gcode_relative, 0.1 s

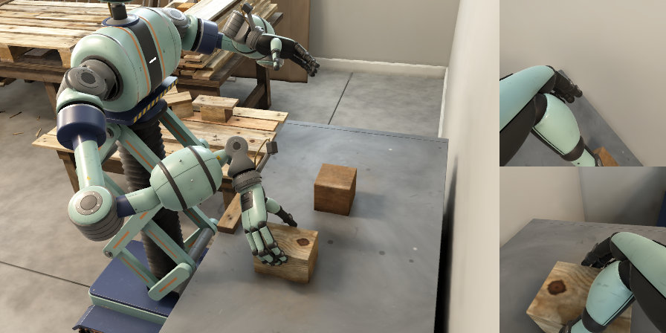R 612 -363 74, 63 7 -77, 5 -100 -5, 86, tips 15 -4 124, 21 97 125, 4 97 125, -12 96 122. L 511 71 272, 60 -72 -34, -70 -68 22, 96, tips 15 12 123, 21 -106 124, 4 -106 125, -13 -107 122. Camera 850 -1058 788, -33 75 -58, 93 35 -8

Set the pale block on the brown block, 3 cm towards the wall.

T1 G91 G1 X0.4 Y0.1 Z-0.1 A0.0 B0.0 C0.0 S69.0
T1 M100 (thumb) 0.5 14.0 -0.1
T1 M100 (index) 0.0 -7.6 0.5
T1 M100 (middle) 0.0 -3.6 0.0
